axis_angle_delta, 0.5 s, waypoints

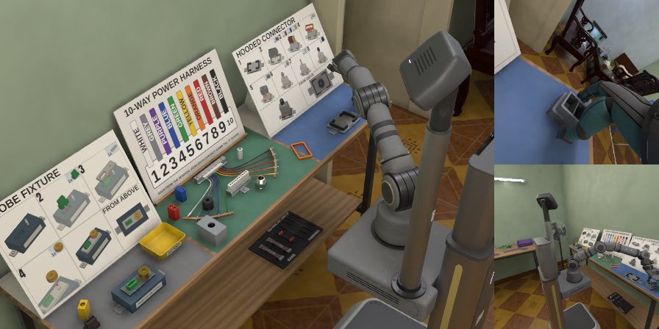R 449 -442 20, 0 -1 -100, -34 -94 0, 60, tips 13 4 104, 18 76 105, 4 77 105. Base. Camera -499 1312 1372, 49 -59 -64, -78 -63 -2

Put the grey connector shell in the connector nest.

position: 0.0 0.0 -0.1; gripper: 4.2; thumb: 0.0 1.0 0.0; index: 0.0 -1.0 0.0; middle: 0.0 -1.0 0.0
base: 0.0 0.0 0.0
